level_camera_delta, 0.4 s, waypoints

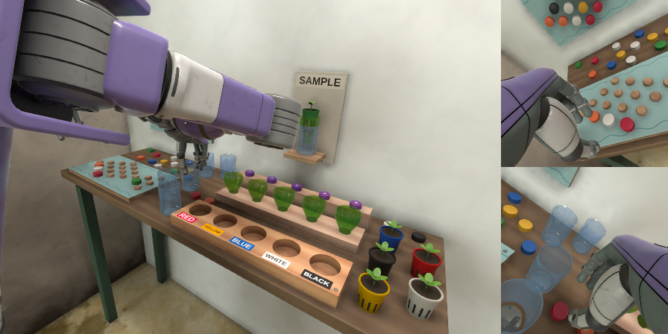R -163 287 716, 0 100 1, 55 0 83, 37, tips 15 20 124, 24 73 126, 6 73 125, -10 40 66. L -568 222 797, 0 100 0, -33 0 -94, 33, tips 15 -23 124, 24 -70 125, 6 -71 126, -10 -41 65. Base. Camera 1189, 1 36 93, 100 -4 0

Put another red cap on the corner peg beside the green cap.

R506576501500501500499t500501500i500499500m500499500r500500500 L500500500500500500501t500500500i500500500r500500500 B500500500
